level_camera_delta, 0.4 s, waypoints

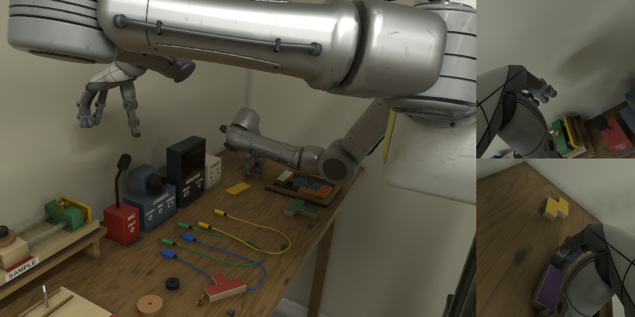R 89 599 1311, 0 100 -1, 51 1 86, 68, tips 12 9 134, 25 95 136, 7 91 136, -11 44 71. L -250 292 822, 0 100 0, 91 0 -42, 104, tips 9 10 133, 25 -112 135, 6 -113 135, -11 -113 131. Base. Camera 621, 2 40 92, 100 -6 0

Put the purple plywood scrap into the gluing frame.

R500502500500500500488t501506500i500496499m500491500r500500500 B500500500
